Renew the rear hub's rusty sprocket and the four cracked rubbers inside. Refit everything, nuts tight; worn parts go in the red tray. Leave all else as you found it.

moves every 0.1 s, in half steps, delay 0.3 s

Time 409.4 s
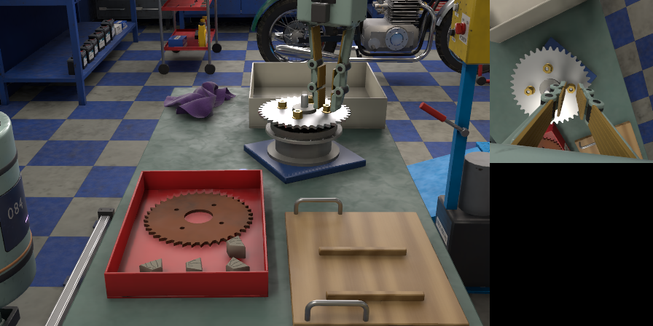C524 R543604564500600500591500459025e462436546

R500500500500414500500
R500500500500412500500
R500500500500414500500
R500500500500414500500
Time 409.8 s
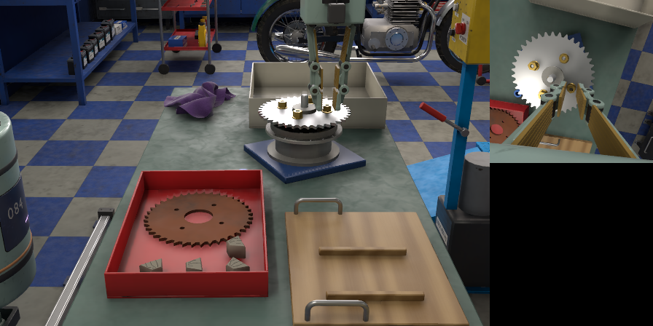C524 R543604564500600500598500520025e462435546

R500500500500414500500
R500500500500414500500
R500500500500414500500
R500500500500414500500
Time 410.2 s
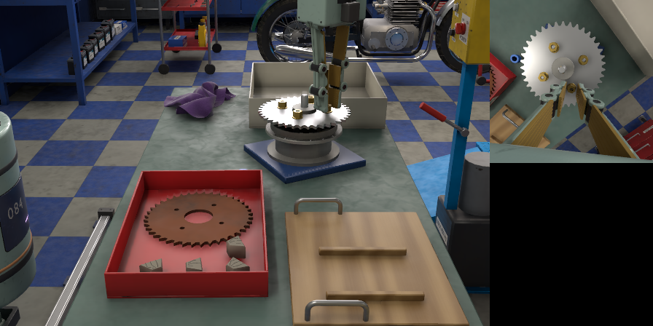C524 R543604564500600500568500573025e462435546

R500500500500414500500
R500500500500412500500
R500500500500412500500
R500500500500414500500
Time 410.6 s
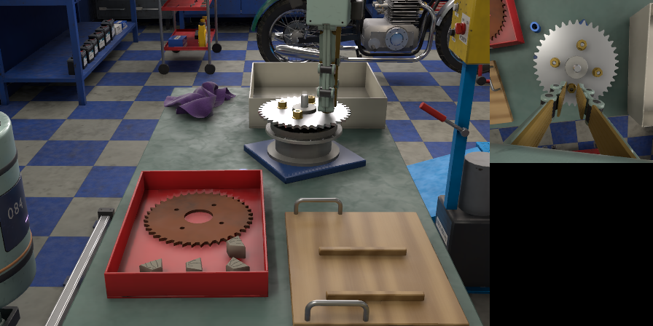C524 R543604564500600500513500599025e462435545

R500500500500414500500
R500500500500414500500
R500500500500412500500
R500500500500414500500
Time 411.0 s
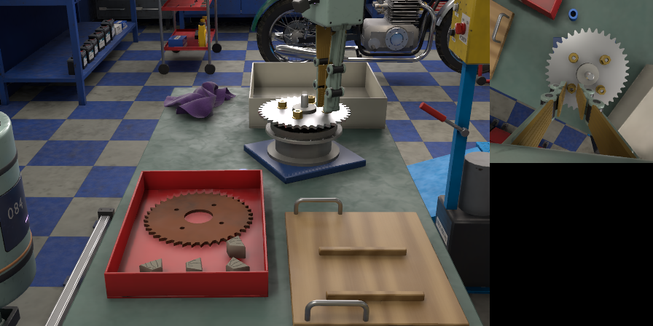C524 R543604564500600500460500592025e462435545

R498500500500414500500
R498500500500414500500
R500500500500422500484
R500500500500454500500
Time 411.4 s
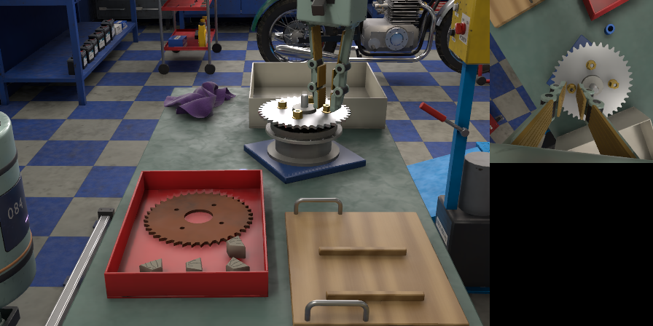C524 R543604564500600500414500552025e462435545

hold
hold
hold
hold
